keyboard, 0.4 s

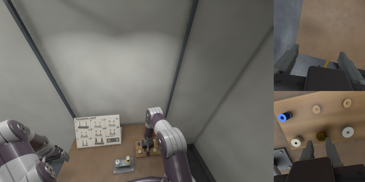R 91 890 384, 0 100 0, 100 0 10, 30. L -515 722 240, 0 100 0, 97 0 23, 94. Base. Camera 959, 0 56 83, 100 0 0

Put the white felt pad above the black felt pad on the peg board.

R> a57 r56 s24 z11
